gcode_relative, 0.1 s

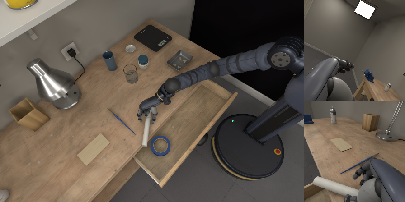R 569 -528 208, 47 28 -84, 59 -81 7, 24, tips 15 20 125, 15 74 125, 6 43 75, -10 40 66, -21 39 60. L 572 91 473, 42 -88 -24, -89 -35 -29, 96, tips 15 12 123, 21 -106 124, 4 -106 125, -13 -107 122, -28 -104 102. Camera 759 -241 1029, -31 -37 -88, -68 73 -7

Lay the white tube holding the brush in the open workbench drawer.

T1 G91 G1 X0.1 Y-0.1 Z-6.0 A0.0 B0.0 C0.0 S20.0
T1 M100 (little) 0.2 0.0 -1.0
